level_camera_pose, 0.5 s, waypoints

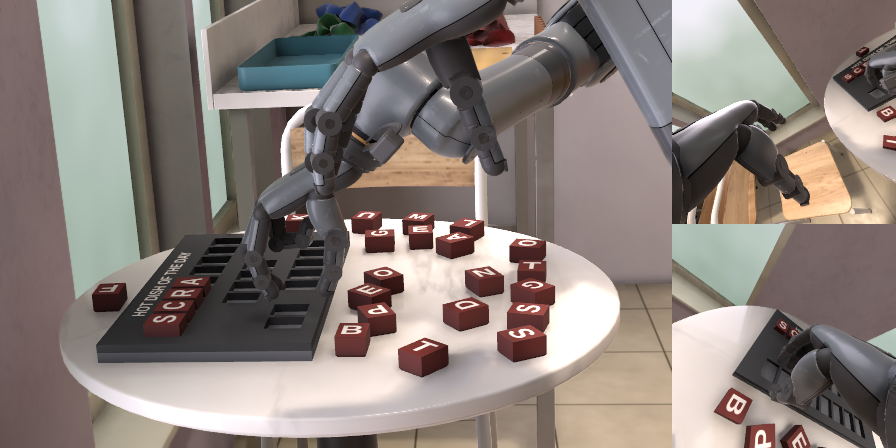R -58 361 1039, -1 100 1, -99 -1 15, 36, tips 17 20 124, 26 73 125, 6 73 124, -13 40 67. L 41 184 773, 0 100 0, 100 0 0, 96, tips 17 13 122, 29 -106 123, 6 -107 125, -18 -107 121. Base. Camera 419, -2 28 96, 100 6 0
R486590510499600501401499515036t500500500i500500500m500500500r500500500 L510546443500600500600500500096t500500500i500500500m500500500r500500500 B500500500

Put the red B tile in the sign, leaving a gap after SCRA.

R498594500500600501401500514036
